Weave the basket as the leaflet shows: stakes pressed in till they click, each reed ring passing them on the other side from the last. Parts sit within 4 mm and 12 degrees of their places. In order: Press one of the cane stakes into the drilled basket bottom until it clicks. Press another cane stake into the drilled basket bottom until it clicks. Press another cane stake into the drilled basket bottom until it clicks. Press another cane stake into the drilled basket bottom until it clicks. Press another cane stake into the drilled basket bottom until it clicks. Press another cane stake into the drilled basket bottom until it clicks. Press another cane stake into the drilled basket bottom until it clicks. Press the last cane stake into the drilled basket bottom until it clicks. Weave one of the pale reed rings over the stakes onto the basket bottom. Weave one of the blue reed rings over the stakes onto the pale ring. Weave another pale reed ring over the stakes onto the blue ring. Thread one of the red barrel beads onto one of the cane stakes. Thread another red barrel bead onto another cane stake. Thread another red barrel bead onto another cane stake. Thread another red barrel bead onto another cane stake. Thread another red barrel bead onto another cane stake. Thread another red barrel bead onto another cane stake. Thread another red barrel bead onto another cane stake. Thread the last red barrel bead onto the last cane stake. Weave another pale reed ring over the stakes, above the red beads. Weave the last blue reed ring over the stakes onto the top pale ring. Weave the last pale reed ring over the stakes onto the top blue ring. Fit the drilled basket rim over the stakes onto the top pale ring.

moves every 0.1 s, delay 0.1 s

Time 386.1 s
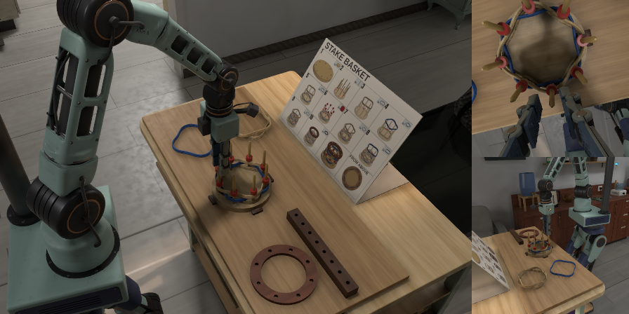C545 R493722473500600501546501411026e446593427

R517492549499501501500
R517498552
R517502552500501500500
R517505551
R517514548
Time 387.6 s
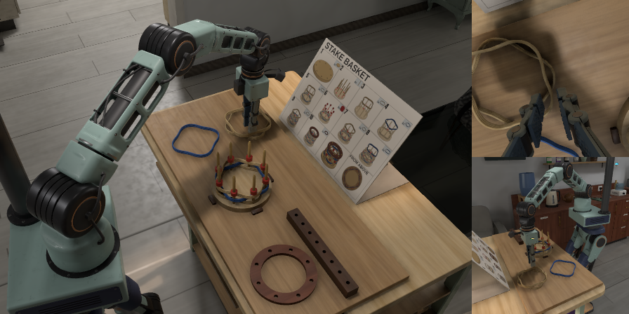C545 R514742533500600499542500409022e467635468

hold
R500506499500501500500
R499512498
R499517498
R500517499
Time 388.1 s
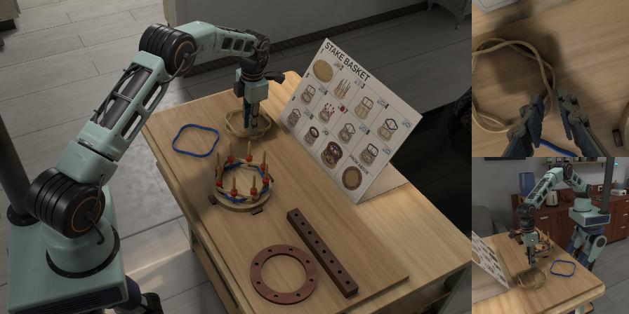C545 R514744532500600500542500409022e468636468

R500511500
hold
hold
R500500500500500500479
hold
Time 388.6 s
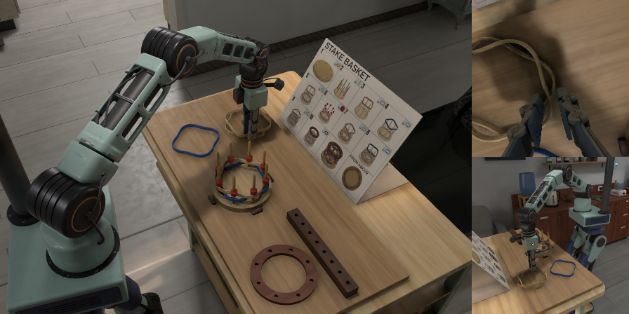C545 R514749532500600500542500409022e468638469

hold
hold
hold
hold
hold
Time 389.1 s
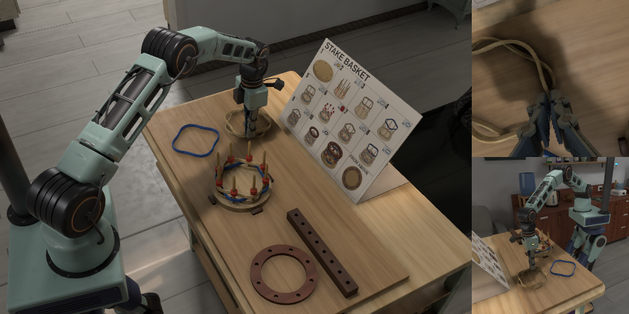C545 R514749532500600500542500409004e468638469

hold
R500492500
R500482498
R499471488
R498463476
R498460467
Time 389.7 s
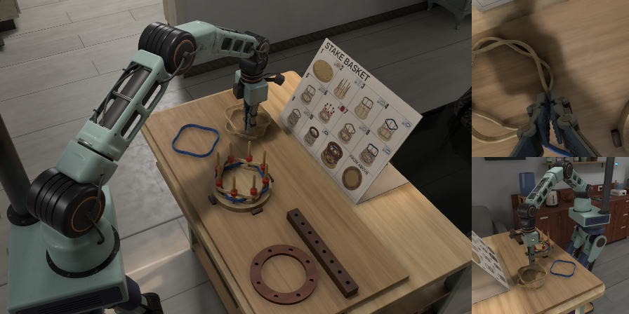C545 R514742530500600500542500409004e467633466

R497461463
R497463461
R497465460
R496472457498500500500
R496480453
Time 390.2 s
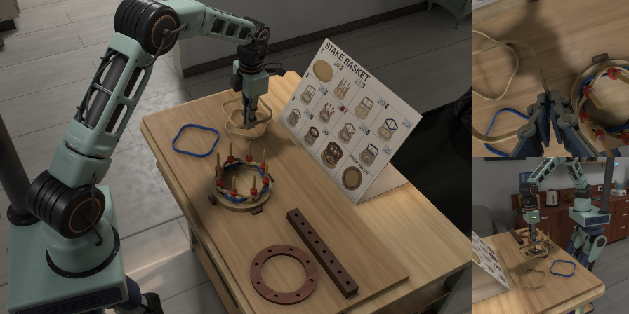C545 R512721511500600501541501409004e461611450

R496490449
R497498446
R496501446
R496501447
R496502452
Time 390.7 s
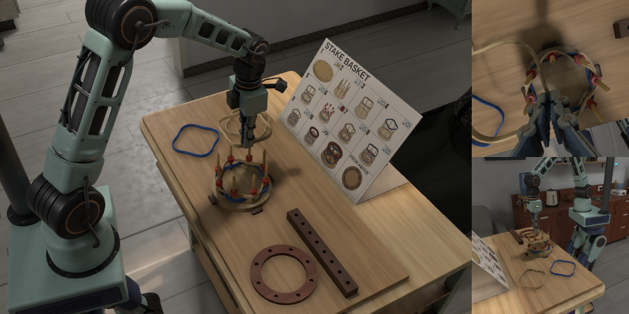C545 R510716483501600500541500409004e455598433

R497503459499500500500
R498504470
R499504480
R500503490
hold
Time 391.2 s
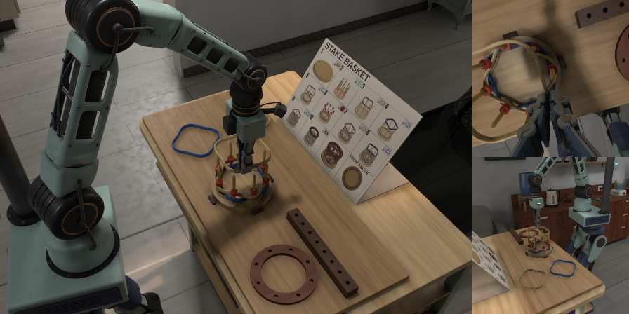C545 R509718463501600500541500409004e451593424

hold
hold
R500503501
R500506501499501501500
R499508501
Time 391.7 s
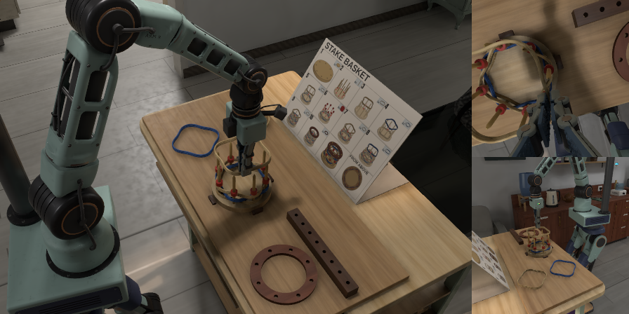C545 R509718463500600499541499409004e451593424

R500509501
R500510500
R500512500
R500518500
R500523500
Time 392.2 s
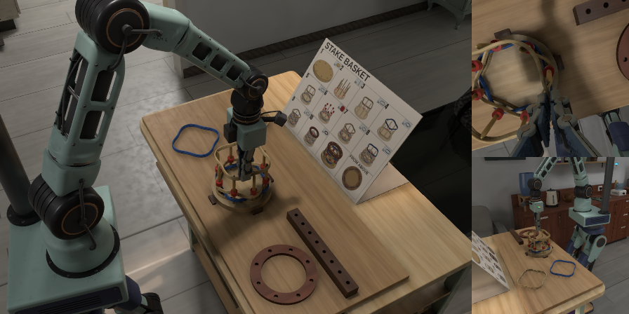C545 R508724463499600498541499409004e454595427

R500523500
R500518501
R500513501e504505508
R500509500
R500505500
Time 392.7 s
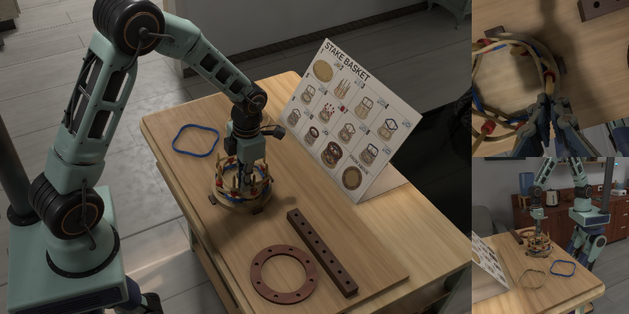C545 R508734463499600498541499409004e459599431

hold
hold
R500501501500500500510
hold
hold
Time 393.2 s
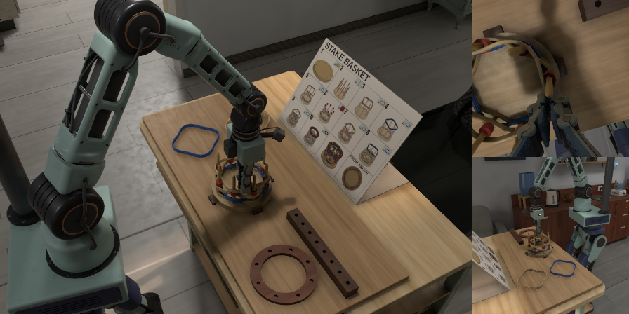C545 R508735463500600499541499409006e459599432

hold
hold
hold
R500489499
R500477499
R500465500
